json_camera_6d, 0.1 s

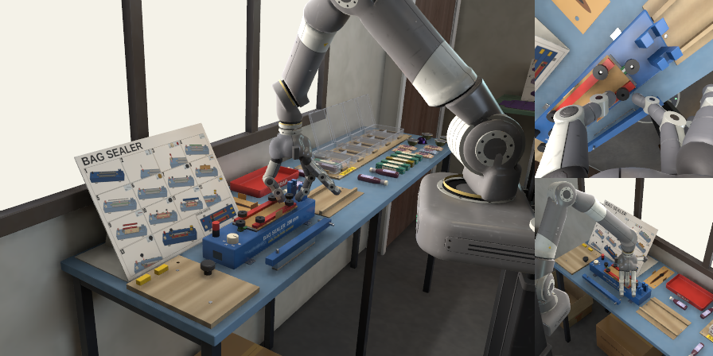R 62 45 1372, 1 94 35, 98 -8 19, 26, tips 0 -26 176, 30 124 157, 0 24 178, -30 123 159. Base. Camera 595, 3 -94 -34
{"arm": {"position": [0.062, 0.045, 1.372], "rotation": [-0.204, -0.336, 0.919, 0.979, -0.081, 0.188], "gripper": 0.026, "thumb": [0.000, -0.026, 0.176], "index": [0.030, 0.124, 0.157], "middle": [0.000, 0.024, 0.178], "ring": [-0.030, 0.123, 0.159]}, "base": [0.000, 0.000, 0.000]}

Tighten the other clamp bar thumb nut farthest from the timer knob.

{"arm": {"position": [0.062, 0.054, 1.375], "rotation": [-0.209, -0.336, 0.918, 0.978, -0.083, 0.192], "gripper": 0.027, "thumb": [0.000, -0.026, 0.176], "index": [0.030, 0.124, 0.157], "middle": [0.000, 0.024, 0.178], "ring": [-0.030, 0.125, 0.156]}, "base": [0.000, 0.000, 0.000]}
